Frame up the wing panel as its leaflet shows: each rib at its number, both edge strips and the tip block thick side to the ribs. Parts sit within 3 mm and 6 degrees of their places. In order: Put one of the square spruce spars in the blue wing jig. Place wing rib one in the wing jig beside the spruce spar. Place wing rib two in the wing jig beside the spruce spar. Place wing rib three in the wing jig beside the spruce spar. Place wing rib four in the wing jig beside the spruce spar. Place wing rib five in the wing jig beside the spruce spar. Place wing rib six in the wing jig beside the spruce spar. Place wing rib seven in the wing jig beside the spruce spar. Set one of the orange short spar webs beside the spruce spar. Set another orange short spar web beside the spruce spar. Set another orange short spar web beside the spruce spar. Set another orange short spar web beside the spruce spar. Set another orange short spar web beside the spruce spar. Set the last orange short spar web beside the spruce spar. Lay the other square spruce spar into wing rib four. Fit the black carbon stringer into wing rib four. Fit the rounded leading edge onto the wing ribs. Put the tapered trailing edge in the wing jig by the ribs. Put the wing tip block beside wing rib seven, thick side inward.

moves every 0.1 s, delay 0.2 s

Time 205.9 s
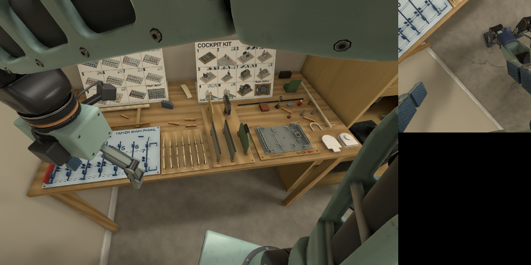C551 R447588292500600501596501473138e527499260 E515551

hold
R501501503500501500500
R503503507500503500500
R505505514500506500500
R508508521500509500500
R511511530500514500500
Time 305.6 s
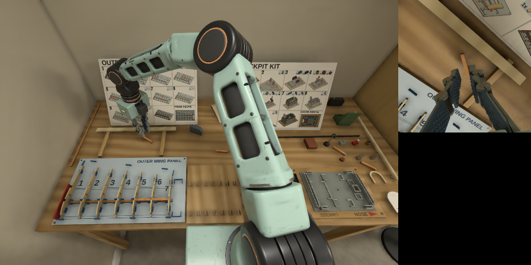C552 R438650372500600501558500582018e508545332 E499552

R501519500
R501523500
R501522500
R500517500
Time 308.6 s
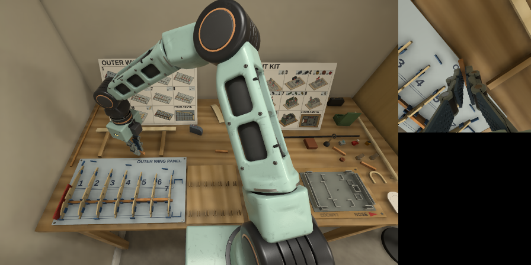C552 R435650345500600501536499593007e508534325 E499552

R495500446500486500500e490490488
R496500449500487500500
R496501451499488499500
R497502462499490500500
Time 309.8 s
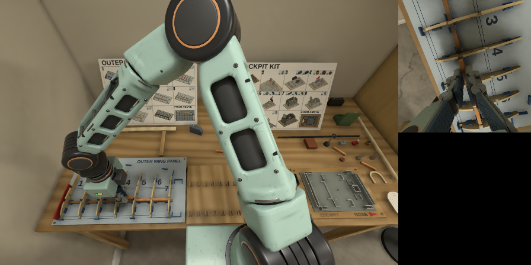C552 R431652302499600501500499600007e498527316 E499552

R500505500
R500506500
R500506500
R500505500
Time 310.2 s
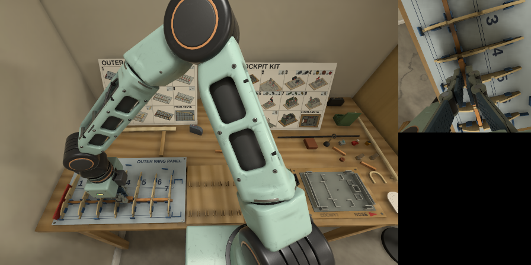C552 R431654302499600501500499600007e498528316 E499552

R500505500
R500506500
R500506500
R500505500
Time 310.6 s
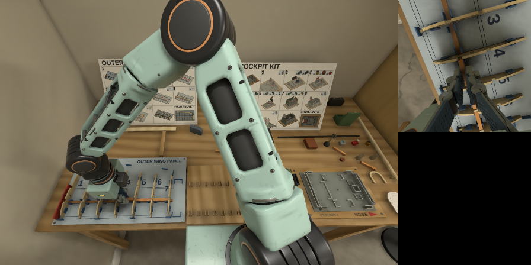C552 R431656302499600501500499600007e497529316 E499552

R500505500e499504503
R500505500e499505503
R500503500e499503502
R500502500
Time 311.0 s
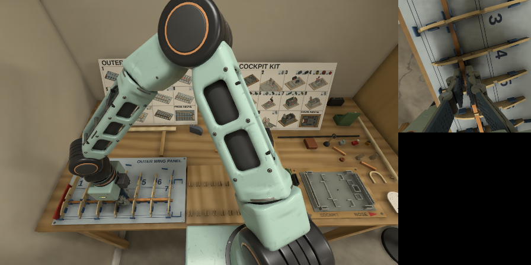C552 R431659302499600501500499600007e496530317 E499552

hold
hold
R500500500
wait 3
R500500500500500500514
R500500500500500500508
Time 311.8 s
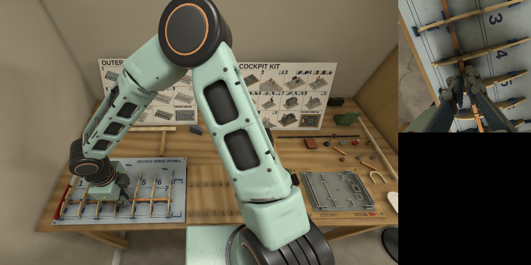C552 R431659302499600501500499600007e496531317 E499552

hold
hold
R500499500
R500495500
R501489500500500500503
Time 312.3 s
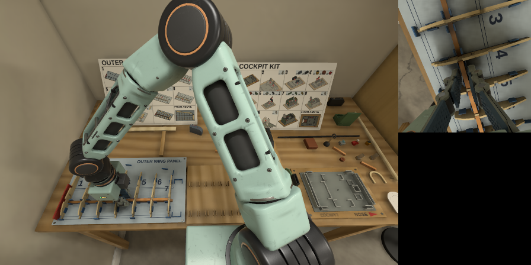C552 R431659302499600501500499600015e496531317 E499552

R502484501
R508483505
R520488512500501500500
R532493519
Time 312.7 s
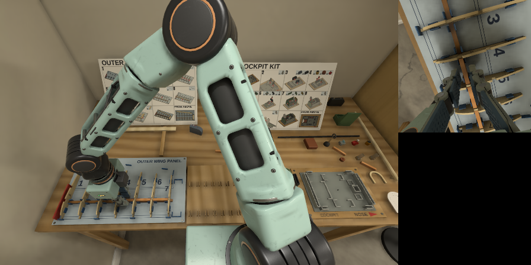C552 R432654302499600501500499600018e498528316 E499552

R540497524500501500500
R543500527500502500500e538492503
R545501528
R546502528499501499500
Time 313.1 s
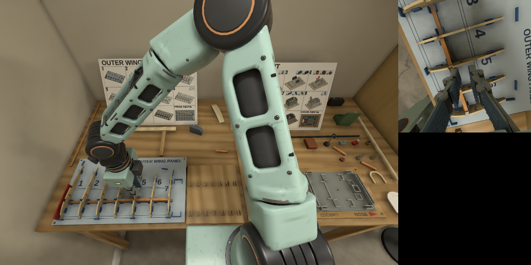C552 R445651310499600501501499600018e510522315 E499552

R546502528500502499500
R546502528
R546503528500501499500
R545503528500502499500e535501498
